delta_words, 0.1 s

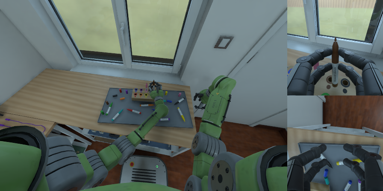R 393 599 386, 1 98 21, -7 21 -98, 34, tips 18 -25 146, 18 25 147, -18 25 147, -18 -25 147. L 82 579 545, -13 12 98, 99 -3 13, 9, tips 18 13 146, 18 -13 147, -18 -12 146, -18 13 146. Base. Camera 732, 0 80 60, 100 0 0

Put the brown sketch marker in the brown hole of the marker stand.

R right 0 tipaway 0 open 1t500499500i500500500m500500500r500500500 L left 10 down 5 away 14 tipaway 6 cw 4 tipleft 3 close 9t500484492i500525487m500524488r500477489 B500500500
